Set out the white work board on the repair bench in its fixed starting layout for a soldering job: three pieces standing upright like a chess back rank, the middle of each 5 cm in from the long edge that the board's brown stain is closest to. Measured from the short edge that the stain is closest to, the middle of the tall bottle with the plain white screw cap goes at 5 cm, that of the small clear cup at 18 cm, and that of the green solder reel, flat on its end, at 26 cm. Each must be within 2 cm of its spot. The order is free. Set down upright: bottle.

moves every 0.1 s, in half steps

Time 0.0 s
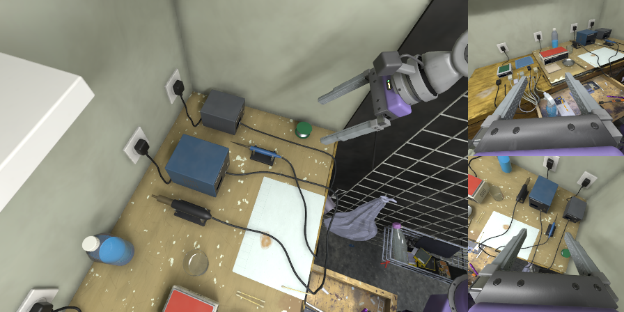C562 R543605326443581515507487599080e646559237 L553630133425528559563504578080e616563181

hold
R494502499501500504500
R482502501504500509500
R468506502508502519500
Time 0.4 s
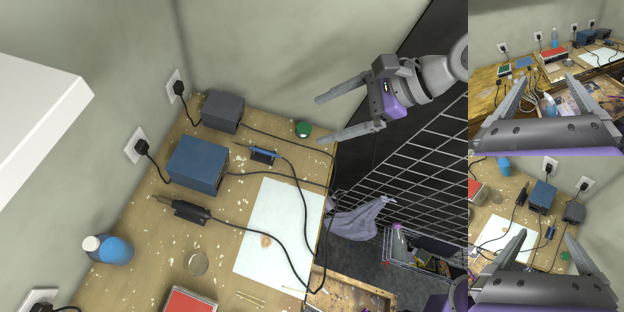C562 R541605326439577516507485599080e646559237 L553630133425528559563504578080e616563181

R456512502509504529500
R452514505510506535500
R457516508510508535500
R463520511510512535500
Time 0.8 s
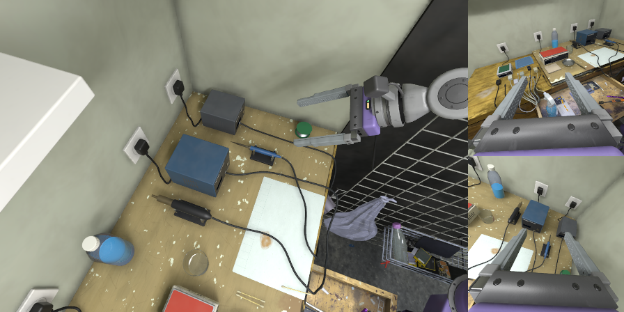C562 R531609327423558526517480597080e649559235 L553630133425528559563504578080e616563181

R468522514510514535500
R475526517510516533500
R484530521508518531500
R490532524505520530500
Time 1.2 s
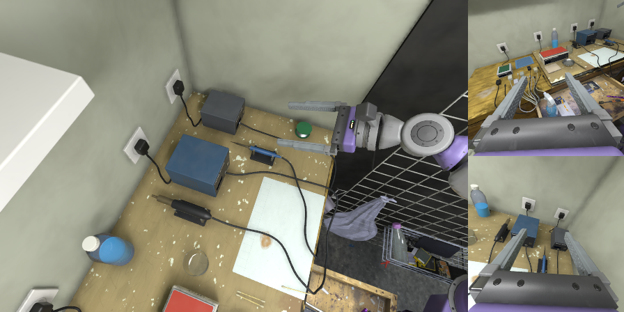C562 R526615331415535539534480592080e648559236 L553630133425528559563504578080e616563181

R497536529505524530500
R506540531505526528500
R512544532502528524500
R521548537500532520500
